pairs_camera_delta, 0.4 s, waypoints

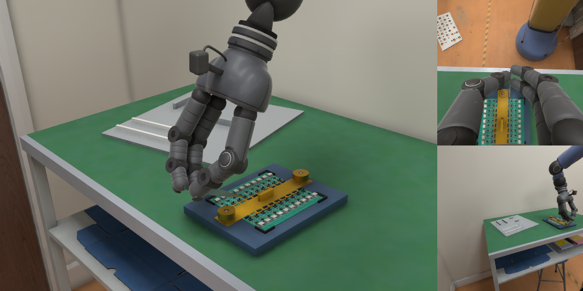R -29 47 683, -38 92 7, -62 -31 72, 0, tips 0 -10 177, 15 9 178, -15 10 177. Camera 1189, -5 -91 -41

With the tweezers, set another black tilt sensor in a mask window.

position x=-1 y=+4 z=+2 rotation rx=+0.0 ry=-0.2 rz=+0.0 thumb thumb_x=+0 thumb_y=+15 thumb_z=-7 index index_x=+0 index_y=-13 index_z=-6 middle middle_x=+0 middle_y=-11 middle_z=-5
